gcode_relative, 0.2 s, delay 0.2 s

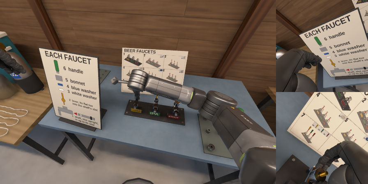R 524 -83 127, 0 0 -100, 96 -27 0, 18, tips 7 28 124, 23 60 125, 9 61 125, -10 42 56, -22 42 51. L 342 271 423, 0 0 -100, -100 0 0, 96, tips 15 12 123, 21 -106 124, 4 -106 125, -13 -107 122, -28 -104 102. Base. Head -9 45. Camera 72 -11 618, 69 -11 -71, -16 -99 0

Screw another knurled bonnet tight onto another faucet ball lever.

T1 G91 G1 X-0.7 Y-0.1 Z0.2 A0.1 B0.1 C0.8 S3.2
T1 M100 (thumb) -1.9 -5.5 5.6
T1 M100 (index) 0.5 3.0 1.3
T1 M100 (middle) 0.3 2.9 1.8
T2 G91 G1 X-0.3 Y-0.2 Z0.1
